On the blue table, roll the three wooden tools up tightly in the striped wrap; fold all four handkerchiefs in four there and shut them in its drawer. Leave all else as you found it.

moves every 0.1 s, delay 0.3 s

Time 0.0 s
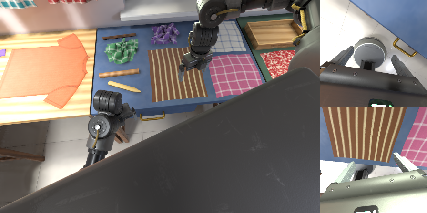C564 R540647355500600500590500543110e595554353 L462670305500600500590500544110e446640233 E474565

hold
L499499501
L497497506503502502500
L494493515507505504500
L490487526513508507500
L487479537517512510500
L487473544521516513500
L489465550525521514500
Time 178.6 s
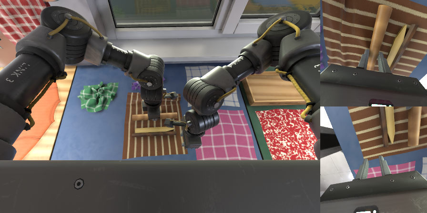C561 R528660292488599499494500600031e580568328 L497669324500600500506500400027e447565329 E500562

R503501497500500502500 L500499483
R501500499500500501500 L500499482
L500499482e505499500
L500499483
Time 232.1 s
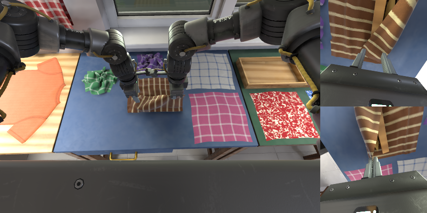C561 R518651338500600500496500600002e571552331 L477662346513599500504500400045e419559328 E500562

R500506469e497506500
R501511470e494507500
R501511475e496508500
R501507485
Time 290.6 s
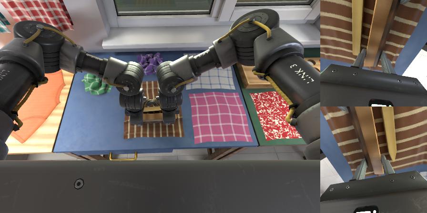C561 R512670322499600510496490599042e561567329 L480670320500599510504510401043e428572327 E500562

R500506501 L500507500501500500500
R500506500 L500506499
R500504497e497502499 L500504497
R500501494e497499500 L500502494
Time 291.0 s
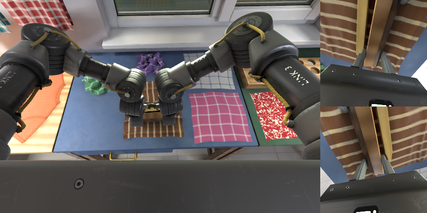C561 R511671324499598521496479598042e559568329 L480672322499598520505520402043e431574327 E500562

R500501493 L500501493
R500501493 L500501493
R501501493 L500501493
R501501493499500500500 L501501493499500500500
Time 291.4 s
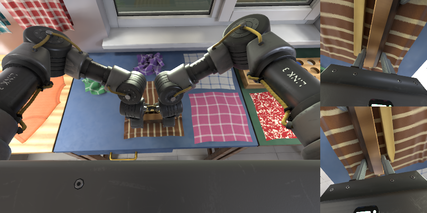C561 R512673322499598521496479598042e558569329 L480673321499598521505521402043e431575327 E500562

R501499496494500500500 L500499496494500500500
R500497500488500499500 L500497500489500500500
R500498503485500499500 L499498503486500499500
R500501502486500500500 L500501502486500499500e491494501
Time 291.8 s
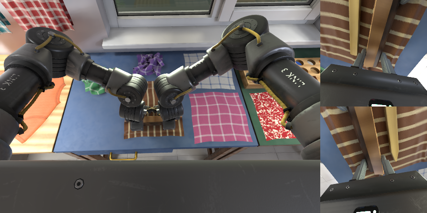C561 R512673319499598520496480598042e557570328 L480673318499598520505520402043e432576327 E500562

R500502501491500500500 L500503501490500499500
R500503500496500500500 L500503500
hold
R500501500500500500497 L500501500500500500497
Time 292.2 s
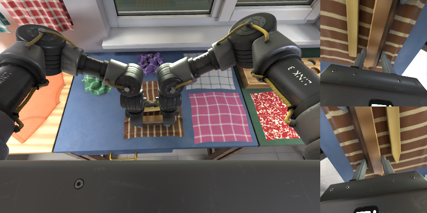C561 R512672320500600502495498600042e561569328 L480673318500600502504502400043e428574327 E500562

hold
hold
hold
hold
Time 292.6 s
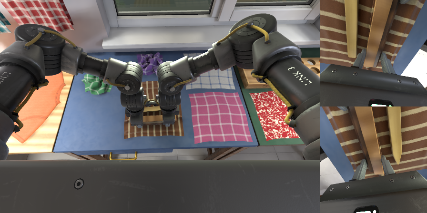C561 R512673320500600500495500600042e561569329 L480673319500600500505500400042e428574327 E500562

hold
R500500500
hold
hold
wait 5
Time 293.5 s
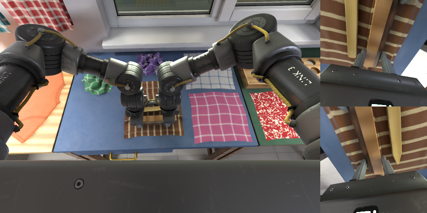C561 R512673320500600500495500600042e561569329 L480673319500600500504500400042e428574327 E500562

hold
hold
hold
hold
L500500500500500500497
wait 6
R500500500500500500497
hold
hold
hold
hold
hold
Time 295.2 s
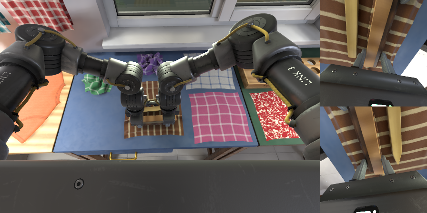C561 R512673320500600500495500600042e561569329 L480673319500600500505500400042e428574327 E500562

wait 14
R500497500502500500500 L500497500502500500500
R500493500503500500500 L500493500503500500500
R500490500504500500500 L500490500504500500497
R500491500505500500500 L500491500505500501500
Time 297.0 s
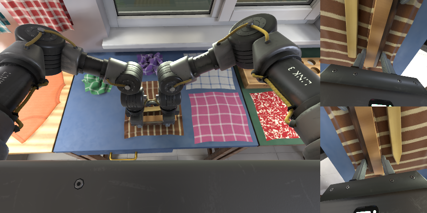C561 R512673320500600500495500600042e561569329 L480673319500600500505500400042e428574327 E500562

R500494500510500500500 L500494500510500501500
R500497499515500501500e487497499 L500497500516500501500
R500498499519500501500 L499498500520500501500
R500500500500500500500 L500500500500500500500
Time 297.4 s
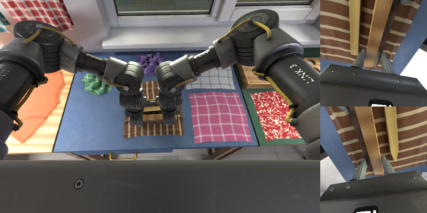C561 R512670320500600507496493600042e561567329 L480670319499600506505506400042e428572328 E500562

R500501500492500499497
R500500503
hold
L500499499
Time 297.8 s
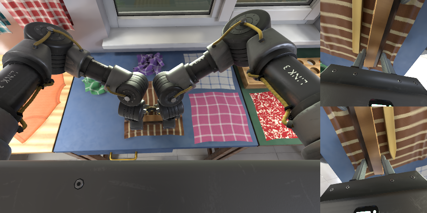C561 R512669321500599517496483598042e557567329 L480669319499599517505517402042e433573328 E500562

R500499498500500500497 L500498498500500500497
L500499499
hold
R500500501
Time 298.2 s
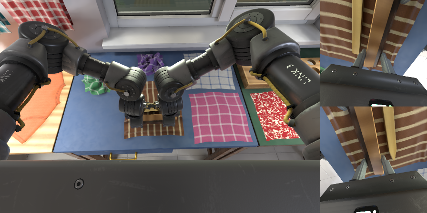C561 R512669320500599515496485599042e559567329 L480670319499599515505515401042e430573328 E500562

hold
hold
hold
hold
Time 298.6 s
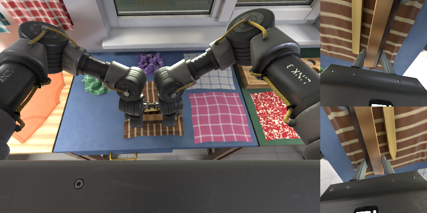C561 R512670320500599514496486599042e559567329 L480670319499599514505514401042e430573327 E500562

R500500500
hold
hold
hold
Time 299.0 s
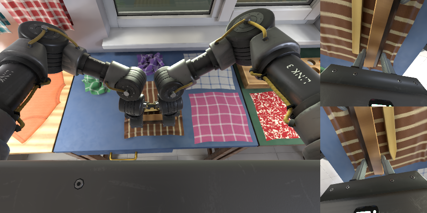C561 R512669320500599514496486599042e559567329 L480670319499599514505514401042e430573328 E500562

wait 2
R500499497495500500500 L500499497495500499500
R500499493489500500500 L501499493489500499500
R500499492486500500500 L501498491486500499500
R500499491485500500500 L501499491485500499500
R500498491485500500500 L501498491485500499500
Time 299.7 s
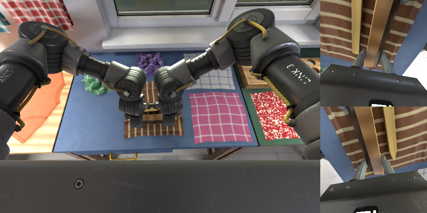C561 R512669320500599512496488599042e559567329 L480669318499599512505512401042e430573328 E500562

R499498491485500500500 L500498491485500499500
R499500492484500500497 L500499491484500499497
R500501492482500499500 L500501492482500499500
R501501493481501499500 L501501493481500499500
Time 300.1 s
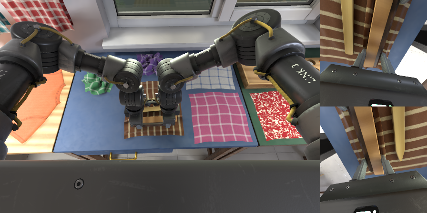C561 R512669316500600492495508600042e562567329 L480669315500600492505492400042e427572327 E500562

R500501493482501499500 L501501493482500499500
R500503495488501500500 L500503495488500499500
R500504497 L500504497
R500505500 L500505499
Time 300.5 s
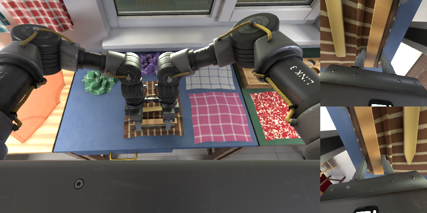C561 R512669313501595469495531595042e562569329 L480669312501595469504469405042e427574327 E500562

R500504500501500500497 L500505499500500500497
R500503497 L501503496e501500500
R500501493 L501501493e499499500
R500500490 L501500490
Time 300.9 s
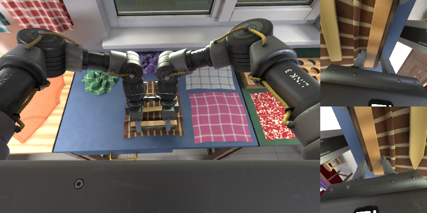C561 R512671312501591459496541591042e560572328 L480670310502591459504459409042e428576326 E500562

R500500489 L501500489500500500500
R500500489 L500500489
R500500490 L500500490
L500500494500500500497
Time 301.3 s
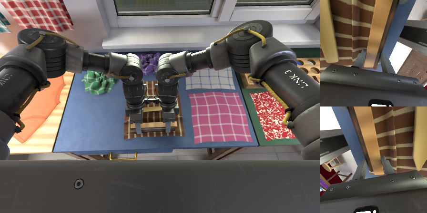C561 R512671310501592460496540592041e561573328 L480671308502591459504459409042e428576326 E500562

L501500497
hold
hold
hold
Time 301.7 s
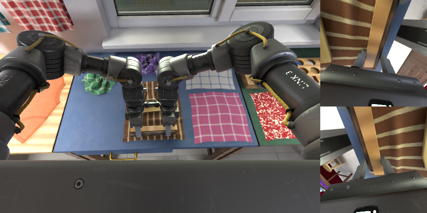C561 R512671306501592460496540592041e562573328 L481671305502591460504460409042e427577326 E500562

R500500500500500500497
hold
hold
hold
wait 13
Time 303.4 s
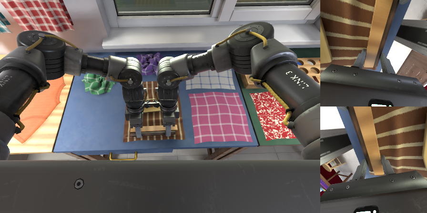C561 R512671306501592460496540592041e562573328 L481671305502591460504460409042e427577326 E500562

hold
hold
hold
hold
hold
hold
hold
hold
hold
hold
L500500500500500500497
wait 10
R500497500502500500497 L500497500502500500500
R500495500505500500500 L500495500505500500500
R500493501507500500500 L500493501507500500500
R500494502508500501500 L500494502509500500500
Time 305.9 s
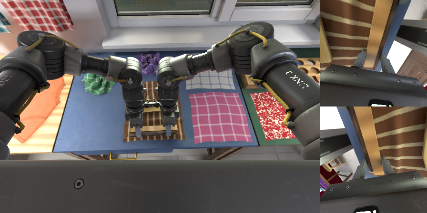C561 R512671306501592460496540592041e562573328 L481671305502591460504460409041e427577326 E500562

R499496506510500501500e503491502 L500496506510500500500
R499498510511500501500e501491502 L500498510511500501500
R499499515513500500500e498491502 L499499515512500501500
R499499519513500501500e498491502 L499499519513501501500
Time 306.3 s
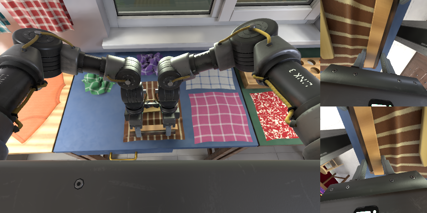C561 R512669307501595468496532595041e563571328 L481669305502595468505468405041e426575326 E500562

R499499521513500501500e498494501 L499499521513501500497
R499500520512500501500e499494501 L499500520513500500500
R499503516510500500497e497499500 L499503516511500501500
R499505514509500500500 L500505513509500501500
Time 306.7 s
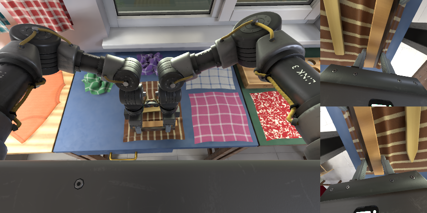C561 R512668312500599484496516599041e563568329 L480668310501599484505484401041e426573327 E500562

R500507508 L500507508
R500507503 L500508503
R500506500500500500497 L500507500500500500497
R500505500 L500505500
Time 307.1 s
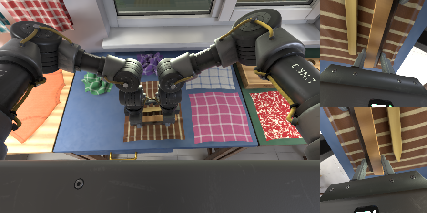C561 R511670319500600498496502600041e562567329 L480669317500600499505499400041e427572327 E500562

R500503500
hold
hold
L500500499
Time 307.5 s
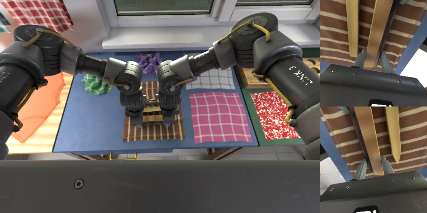C561 R511672320500600500495500600041e562569329 L480672318500600500505500400041e427574327 E500562

hold
hold
hold
hold
hold
hold
L500500500500500500497
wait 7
R500500500501500500497
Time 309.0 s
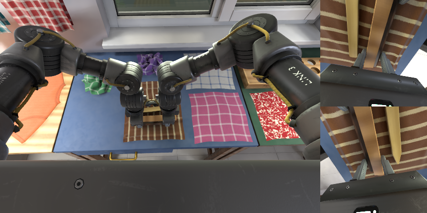C561 R511673320500600500495500600041e562569329 L480673318500600500505500400041e427575327 E500562

hold
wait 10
L500499500500500500497
hold
hold
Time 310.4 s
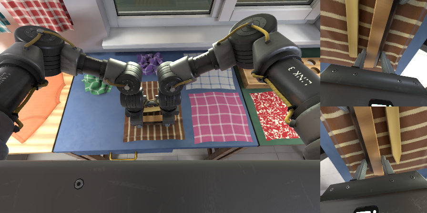C561 R511673320500600501495499600041e562569329 L480673318500600500505500400041e427575327 E500562

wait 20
R500499500500500500497
hold
hold
R500500500
hold
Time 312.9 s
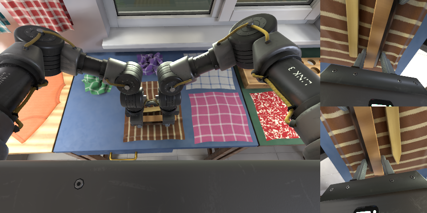C561 R511673320500600501495499600041e562569329 L480672318500600500505500400041e427575327 E500562

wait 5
R500500499500500500512 L500500499500500500512
hold
hold
hold
hold
R500496500 L500497500
R500492500 L500492500
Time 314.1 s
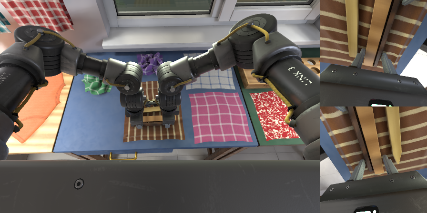C561 R511673320500600501495499600053e562569329 L480673318500600500505500400053e427575327 E500562

R501488499 L500488499
R501487498500500500497 L499486499500500500497
R501489494 L499489495
R502495489 L499495489
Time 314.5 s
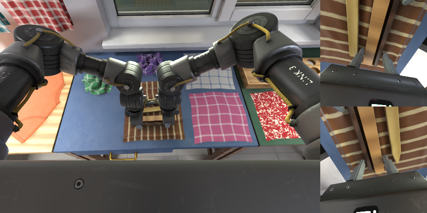C561 R511671320500600501495499600053e562568329 L480671318500600500505500400053e427574327 E500562

R503499481500500500497 L499500480500500500497e504501500
R503501473 L499501473
R503501470499500500497 L500500471500501500497
R503501472 L500501472
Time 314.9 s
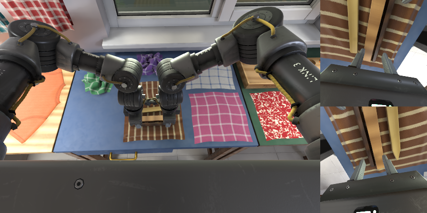C561 R512667317500600501495499600050e562566329 L480667316500600500505500400050e426571327 E500562

R502502479500500500497e495504499 L500502478500500500497
R502504484e494503499 L500505485
R501506490500500500497 L500506491500500500497
R501507493 L499506493
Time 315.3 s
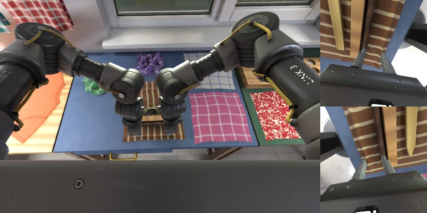C561 R513668307499600500495500600044e562569329 L479668306500600500504500400044e429574327 E500562

R501505496500500500497 L500504495500500500497
hold
R500500499500500500497 L500501499500500500497
hold
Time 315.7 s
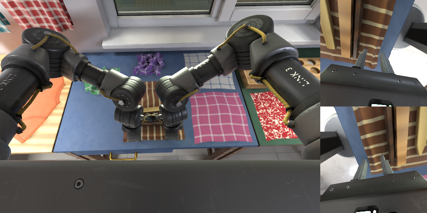C561 R514670302499600500495500600038e560570328 L479670301500600500504500400038e430576326 E500562

R500500499500500500497 L500500500500500500497
R500500500
R500500500500500500497 L500500500500500500497
L500500500
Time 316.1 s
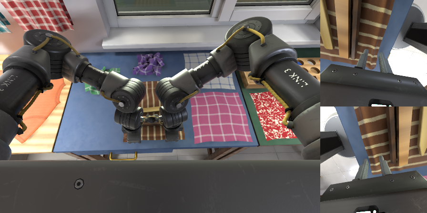C561 R514670301499600501495499600032e560571328 L479670300500600500505500400032e430577326 E500562

R500500500500500500496 L500500500500500500496
R501501500 L499500501
L499501501
R502502500 L499502501
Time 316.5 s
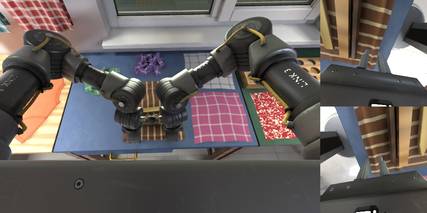C561 R514670301499600501495499600026e560571328 L479670300500600500505500400026e430577326 E500562

R501503500 L499504500
R501506500 L499506500
R500508500 L500508500
R500509501 L500509500
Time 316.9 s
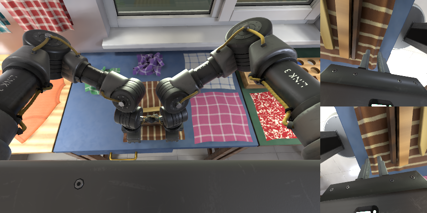C561 R514671301499600501495499600022e560571328 L479671301500600500505500400022e430577326 E500562

R500508500500500500496 L500508500500500500496
R500504501 L500504501
R500502501 L500502502
R500502502 L500502503500500500496
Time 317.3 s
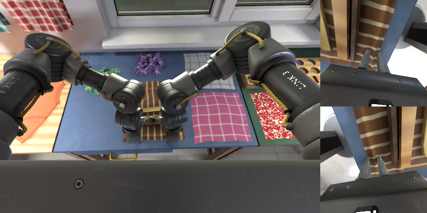C561 R514674302500600501495499600022e561574327 L479674301500600500505500400022e429580325 E500562

R500502504500500500496 L499502503
R500502505 L499502504500500500496
R500502505500500500496 L499502505
L500502504500500500497
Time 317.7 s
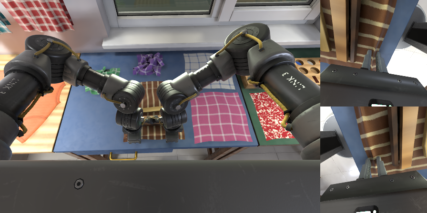C561 R514674302500600500495500600018e561574328 L479674301500600500504500400014e429580326 E500562

R500502502500500500497
L500502501500500500497
R500502501500500500497
hold
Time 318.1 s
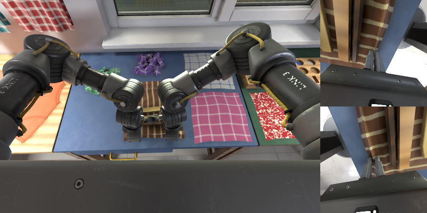C561 R514674303500600500495500600010e561574328 L479674302500600500504500400005e428580326 E500562

hold
R500498501 L500498502
R500494503 L500494503501500500506
R500490504500500500506 L500490504
R500487504 L500487504500500500500
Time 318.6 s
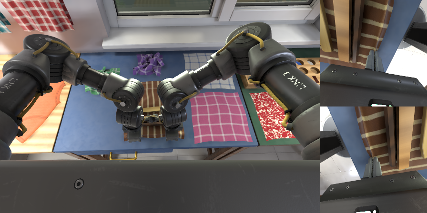C561 R514674303500600500495500600002e561574328 L479674302500600500504500400002e428580326 E500562

R499486506 L500486505498500500500
R499485508498500500500 L500486508497500500500
R499487511496500500500 L499487511496500500500
R500489514495500500500 L499490513496500500500e495485503
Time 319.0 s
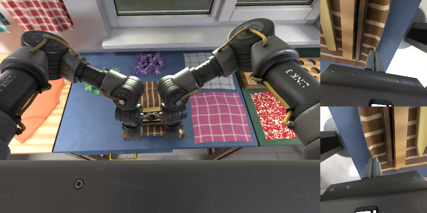C561 R514671304500600500495500600002e562571328 L479671303500600500504500400002e428577326 E500562

R500494517496501500500 L500494516496500500500
R499497519496501500500 L499497518496500500500
R499499521497500500500 L499499520496500500500
R499500522497500500500 L499500520
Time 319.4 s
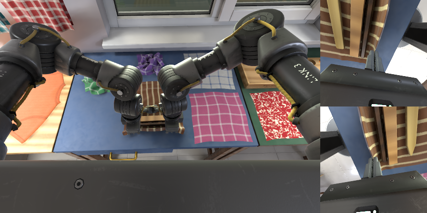C561 R514666309500600496495504600002e564566329 L479666307500600496504496400002e426572327 E500562

R499505519501500500500e497499500 L499505518501500500500
R500510516504500500500e495500500 L500509516505500500500
R500510510506500500500e495504499 L500510510506500500500
R499507506506500500500e497505499 L500507505506500500500
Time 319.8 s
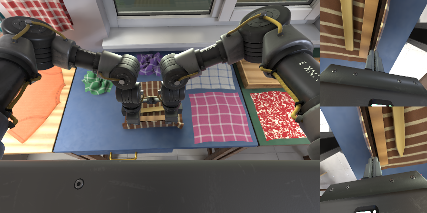C561 R514665317500600491496509600002e566565330 L478665315500600491504491401002e424569328 E500562

R499504503505500500500e497504499 L500503503505500500500
R500503501504500500500e499501500 L500503501
L500501501502500500500
L500501500
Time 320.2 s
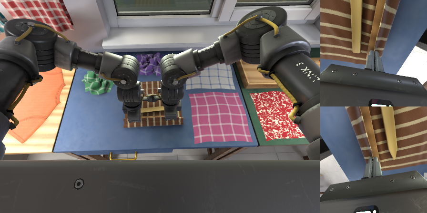C561 R513669321500600497496503600002e564566329 L478669320500600497504497400002e425571327 E500562

hold
hold
R500501501 L500501500
R500502501500500500510 L500501501500500500510
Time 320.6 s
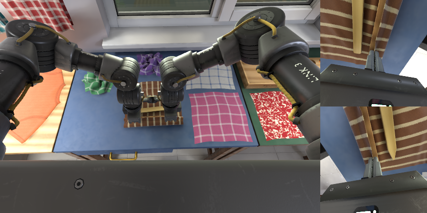C561 R513669322500600501496499600002e564566329 L478669320500600501504501400002e425571327 E500562

R500502502501500500507 L500501502501500500507
R500500503502500500508 L500500503502500500512
R500499504502500500500 L500500504502500500500
R500500504502500500509 L500500505502500500510
